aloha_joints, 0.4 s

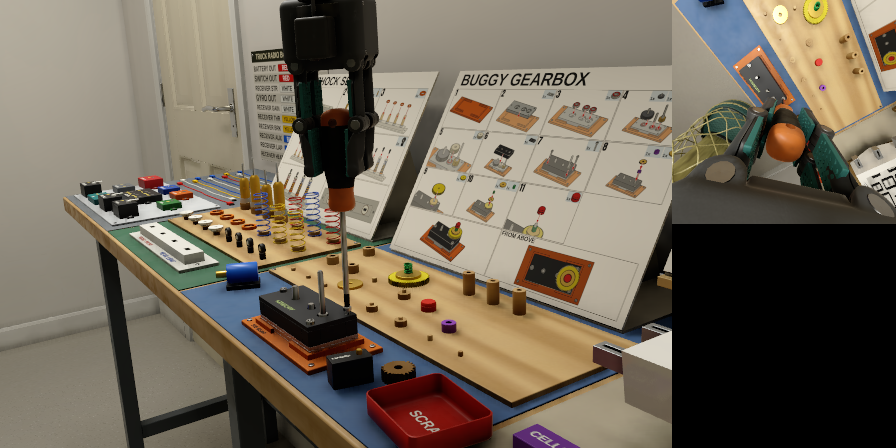R joints 90 42 93 107 -90 -93 -135, 719 -120 199, 1 0 -100, 35 -94 0, 30. Torso joints 713. Camera 214 -556 291, 73 64 -24, 65 -76 -6
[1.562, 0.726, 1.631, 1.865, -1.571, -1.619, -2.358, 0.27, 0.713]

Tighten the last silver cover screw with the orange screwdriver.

[1.604, 0.731, 1.570, 1.861, -1.544, -1.582, -1.561, 0.19, 0.714]
